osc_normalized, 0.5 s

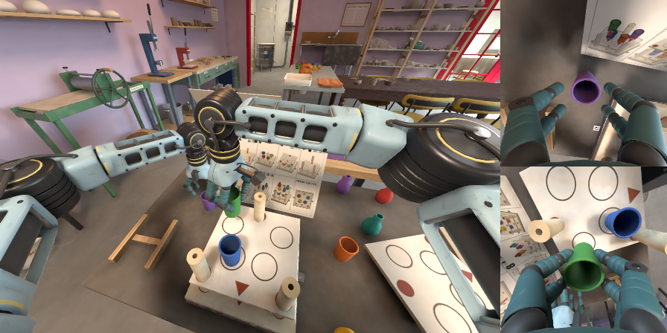R 407 83 222, 0 -1 -100, -87 50 0, 25, tips 19 -21 130, 19 20 130, -19 21 130, -19 -21 130. L 540 212 97, -1 0 -100, -1 -100 0, 55, tips 19 36 131, 19 -35 131, -19 -35 131, -19 35 131. Base. Camera 139 10 551, 77 7 -63, 9 -100 0

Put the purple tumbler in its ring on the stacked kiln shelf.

[-0.003, 0.010, -0.139, 0.000, 0.000, 0.000, 0.82, 0.000, 0.000, 0.000, 0.000, 0.000, 0.000, 0.000, 0.000, 0.000, 0.000, 0.000, 0.000, 0.000, 0.000, 0.000, 0.000, 0.000, 0.000, 0.00, 0.000, 0.000, 0.000, 0.000, 0.000, 0.000, 0.000, 0.000, 0.000, 0.000, 0.000, 0.000, 0.000, 0.000, 0.000]
